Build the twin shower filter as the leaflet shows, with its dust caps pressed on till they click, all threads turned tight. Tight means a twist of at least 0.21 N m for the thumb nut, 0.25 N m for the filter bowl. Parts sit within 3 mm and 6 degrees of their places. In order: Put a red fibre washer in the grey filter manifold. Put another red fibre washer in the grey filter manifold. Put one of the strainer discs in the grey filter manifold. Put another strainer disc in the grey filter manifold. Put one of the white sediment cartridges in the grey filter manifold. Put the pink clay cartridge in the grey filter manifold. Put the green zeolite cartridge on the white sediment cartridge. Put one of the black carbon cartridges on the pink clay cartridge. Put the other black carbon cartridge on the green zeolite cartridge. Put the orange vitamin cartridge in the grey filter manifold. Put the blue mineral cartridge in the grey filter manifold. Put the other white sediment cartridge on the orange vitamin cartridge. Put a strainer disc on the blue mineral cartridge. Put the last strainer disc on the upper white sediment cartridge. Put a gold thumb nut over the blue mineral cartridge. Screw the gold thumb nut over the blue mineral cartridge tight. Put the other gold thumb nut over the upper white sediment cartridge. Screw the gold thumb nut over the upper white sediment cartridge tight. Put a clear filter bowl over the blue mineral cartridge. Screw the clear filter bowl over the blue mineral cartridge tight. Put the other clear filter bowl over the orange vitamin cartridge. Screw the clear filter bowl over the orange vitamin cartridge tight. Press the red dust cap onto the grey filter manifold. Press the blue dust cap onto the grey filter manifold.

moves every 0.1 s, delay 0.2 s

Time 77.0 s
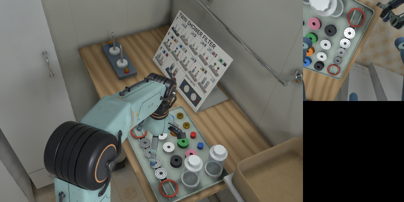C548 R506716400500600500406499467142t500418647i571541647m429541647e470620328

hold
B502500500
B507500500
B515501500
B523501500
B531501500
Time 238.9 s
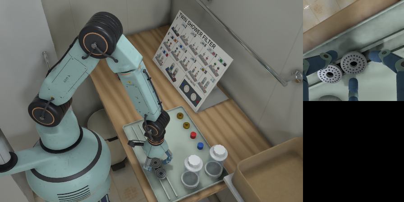C548 R505772414500600500554500584060t500462646i533519646m467518646e467633431

hold
hold
Rt500504500i496498500m504498500
hold
Rt500504500i496498500
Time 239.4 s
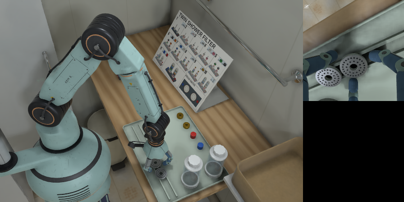C548 R505773414500600500554500584060t500462646i533519646m467518646e468633430

Rt500504500i496498500m504498500
Rt500504500i496498500
Rt500504500i496498500m503498500
Rt500504500i496498500m503498500
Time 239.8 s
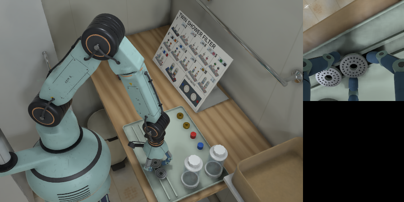C548 R505773414500600500554500584048t500468646i527516646m472516646e468633430

Rt500499500i501500500m501500500
Rt500503499i496497498m505498498
Rt500507497i490494496m510495496
Rt500511496i486492494m513492495
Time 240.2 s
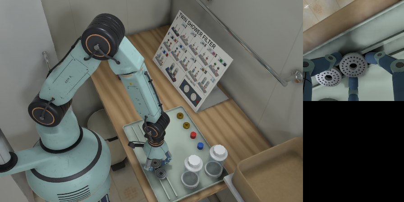C548 R505773414500600500554500584046t500469646i527516647m473515646e468633430

Rt500510497m512493496
Ri488493495
Ri488493496
hold
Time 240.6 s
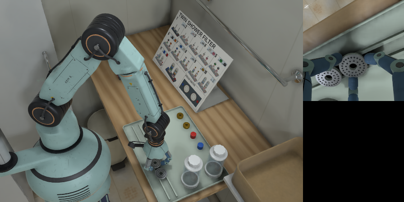C548 R505773414500600500554500584042t500470646i525515645m474514646e468633430

hold
R500494500
R500488502
R496488512
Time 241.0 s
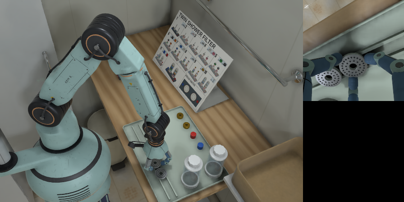C548 R505772414500600500554500584042t500470646i524515646m474514646e467632431

R492489524
R489489537500498500500
R486487545500497500500
R484486549500497500500
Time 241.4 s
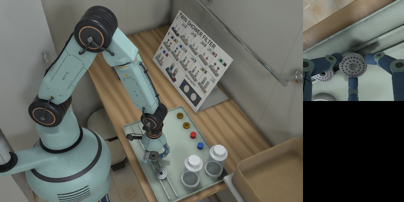C548 R502766423500600500553500585042t500470646i524515646m474514646e460628437

R483485550501497500500
R483485550501496500500
R483484550501496501500
R483483550501496501500
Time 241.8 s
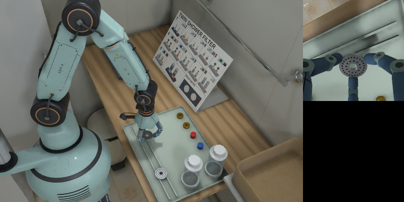C548 R495761442501600499550500587042t500470646i524515646m474514646e451625447

R483483549501495501500i489492495m513494495
R483482548501495500500
R484481548501495500500
R483480549501495501500
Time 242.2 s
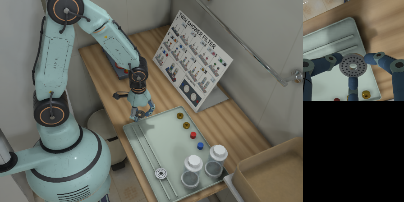C548 R488754463500600499544501590042t500470646i525515646m475514646e438621454

R483480548501495501500
R483480548501495501500
R483480549501494501500
R482479549501494501500
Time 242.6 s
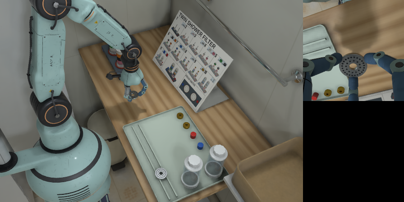C548 R479744486500600499536501593042t500470646i525514646m475514645e426619457

R483479548501495500500
R483480548501495500500
R483481549501495501500
R484482550501495501500
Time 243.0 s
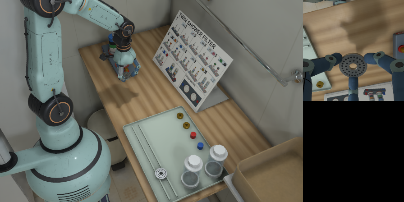C548 R472736504501600499529500596042t500470646i525514646m475514645e422619459

R484484551500495501500
R485487550500495501500
R485490551501495501500
R486493552501495500500t500510497i488493496m512493496
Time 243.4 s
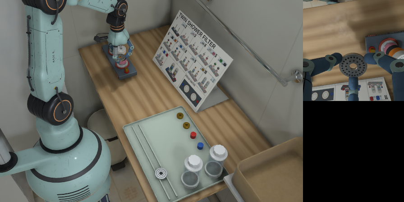C548 R464729526500600499522501598042t500470646i525514646m475514645e421621464

R487497551501495500500
R488501553501496500500
R489504552501496501500
R489507552501496501500
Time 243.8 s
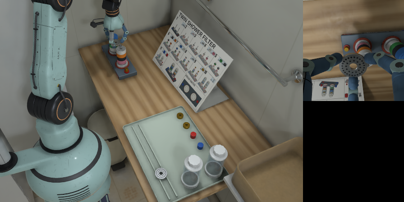C548 R458726548500600499515501599042t500471646i525514646m475514646e423626476

R490510552501497500500
R492512546501498500500
R493512538501498500500
R496510528
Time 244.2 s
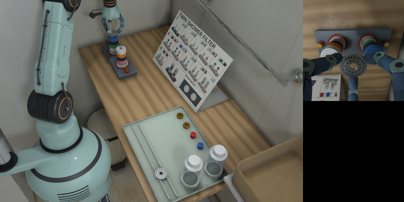C548 R453730571499600499510501600042t500471646i525515646m475514646e426637492

R498508517
R499505508
hold
hold
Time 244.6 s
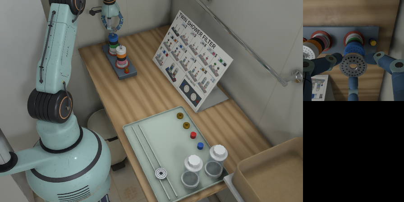C548 R451734582499600499508501600042t500471646i525515646m475514646e427646502

hold
R501505500
R500510500
R500513500
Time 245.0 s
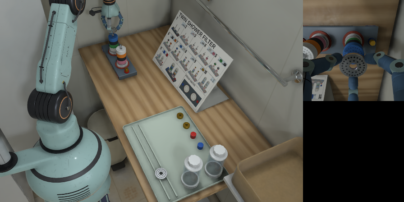C548 R451734582500600500508500600042t500471646i525515646m475514646e427646502

R500514500
R500514500
R500513500
R500507500
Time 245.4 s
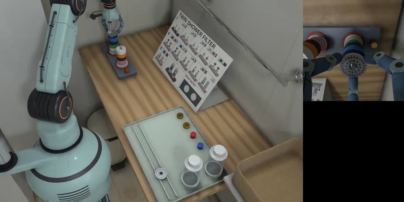C548 R451740582500600500508500600042t500471646i525515646m475514646e427648503

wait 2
R500500500t500507498i491494497m509495497
Rt500502499i497498499m503498499
Rt500499500i501501500m499501500
Rt500497500i503502500m497502500
Rt500495500i504502500m496503500
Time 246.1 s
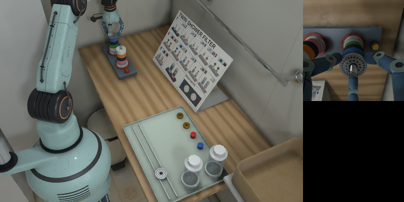C548 R451743582499600500508500600043t500470646i525515646m474514646e428649504

Rt500493500i507504500m494504500
Rt500495500i505503500
hold
R500499500
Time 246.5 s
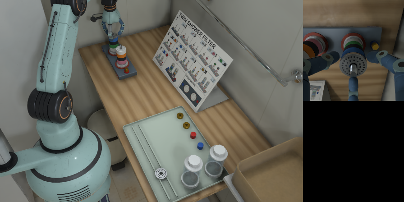C548 R451743582500600500508500600055t500464646i530518646m469518646e428649504

R500493500
R500486499
R500484492
R501486483
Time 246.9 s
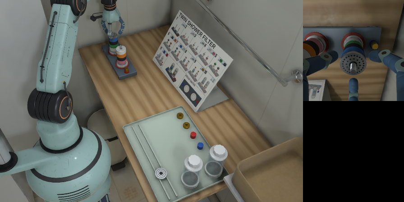C548 R451741582500600500508500600059t500462646i532519646m467519646e427648504

R503485470500501500500
R505484457500502500500
R506485449500503500500
R506487448499504500500
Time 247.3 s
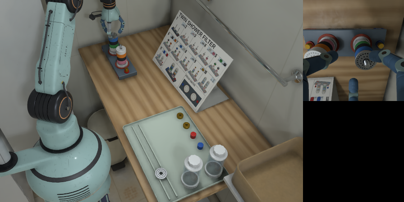C548 R453733569500600501510500600059t500462646i532519646m467519646e426637493

R508490447499505500500
R509494446499505500500
R510498446499505500500
R511501447499505500500
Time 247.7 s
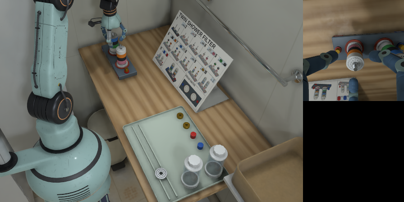C548 R456729546500600501516499599059t500462646i532519646m467519646e423626476

R513505448499505500500
R514509448499505500500
R515513449499505500500
R516515450499506500500
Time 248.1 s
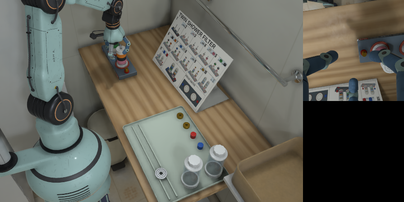C548 R461730526499600501523499597059t500462646i532519646m467519646e420621466

R518517451499506500500
R519518452499506500500
R520520452499506499500
R520520452499506499500
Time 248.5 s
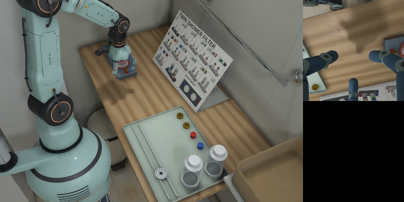C548 R469737504499600501531500595059t500462646i532519646m467519646e420619458

R520520452499506499500
R520520453499506499500
R521519452499506500500
R522518451499506500500
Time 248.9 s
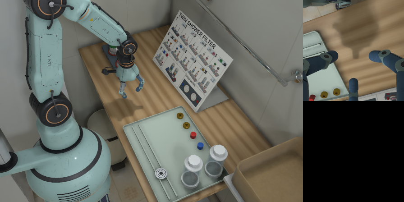C548 R477745483500600501540499592059t500462646i532519646m467519646e424619456

R522517452499506499500
R521516452499506499500
R521515451499506499500
R521514450499505500500
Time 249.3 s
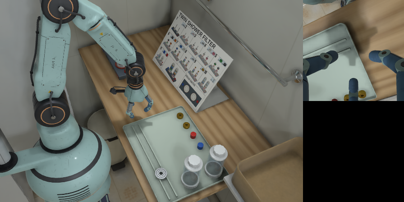C548 R487754460499600501549500587059t500462646i532519646m467519646e437621453

R521513450499505500500
R521512450499505499500
R521510449499505499500
R522509448499504499500
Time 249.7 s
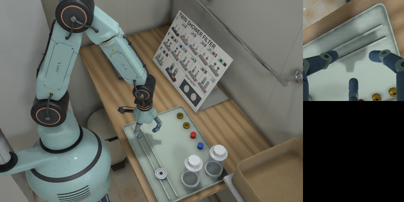C548 R495759441499600501555500583059t500462646i532519646m467519646e447623448

R521509448499504500500
R520508449498504500500
R518506454498503499500
R516505460499502499500
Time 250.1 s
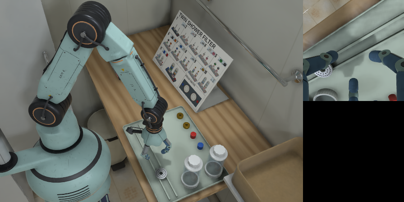C548 R505763416499600501561500579059t500462646i532519646m467519646e460628433

R512504471
R508503481
R504502490
hold
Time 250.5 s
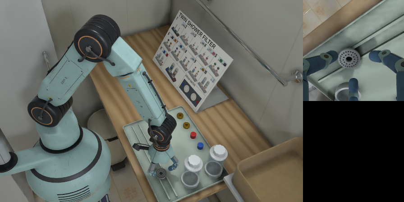C548 R510765403500600501563499578059t500462646i532519646m467519646e464631426

hold
hold
R500505501
R499510502
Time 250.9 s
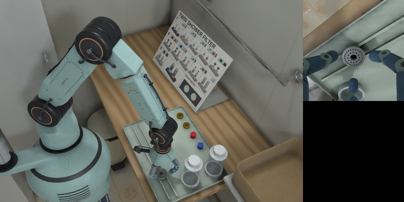C548 R511765402500600500562500578059t500462646i532519646m467519646e465632425

R499512501
R500512500
R500511500
R500510501
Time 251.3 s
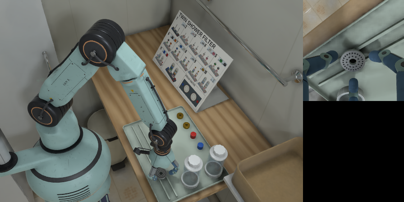C548 R510769402500600500562500578059t500462646i532519646m467519646e467633424

hold
R500502500
hold
hold
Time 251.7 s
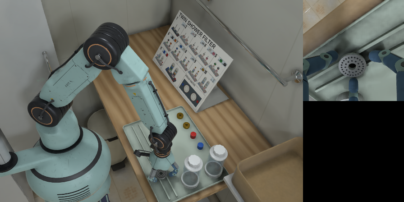C548 R510773402500600500562500578059t500462646i532519646m467519646e470635423

Rt500504500i496497500m504498500
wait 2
Rt500504500i496498500m503498500
Ri496498500m503498500
Rt500504500i496498500m503498500
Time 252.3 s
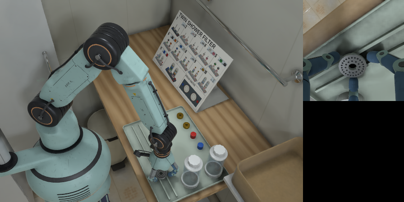C548 R510773402500600500562500578052t500466646i529517646m470517646e470636423

Rt500504500i496498500m503498500
Rt500499500i496498500m499500500
Rt500502500i496497499m504498499
Rt500506498i491494496m510494497
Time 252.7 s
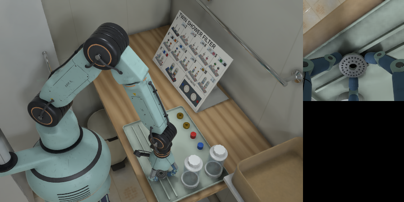C548 R510773402500600500562500578045t500470646i526515647m473516646e470636423

Rt500511497i488493495m515492495
Ri488494495
Rm512493495
hold
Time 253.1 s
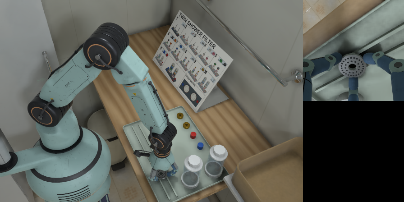C548 R510773402500600500562500578042t500470646i524513646m474515646e470636423

Rm512492495
R500499500
R500494500
R499488502
R497488511
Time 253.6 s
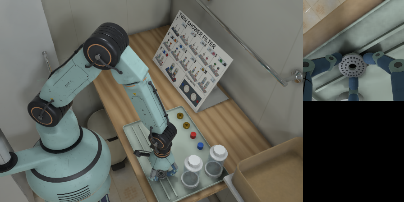C548 R510772402500600500562500578042t500470646i524513646m474515646e469635424

R494490522
R490489535500498501500
R486487545500497501500
R485485548500496500500
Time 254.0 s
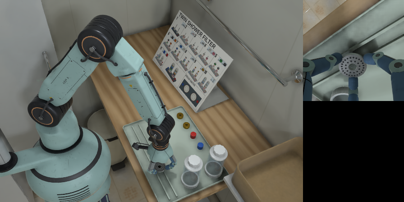C548 R508767411500600500561500579041t500470646i524514646m474514646e464631430

R485484549501495500500
R485484549501495500500
R486483548501495500500
R486481548501494501500
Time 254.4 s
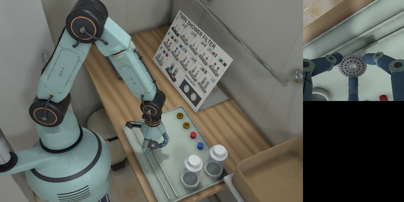C548 R501760432500600499556500583041t500470646i524514646m474514646e453625443

R485480548501494501500
R486480548501494500500
R487479547501493500500
R487478547501493501500
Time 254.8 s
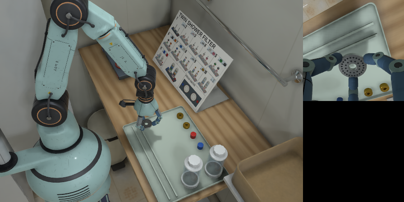C548 R495752451500600499550501587041t500470646i524514646m474514646e443622450

R487477547501493501500
R486477547501493500500
R486477547501493500500
R487477548501493501500
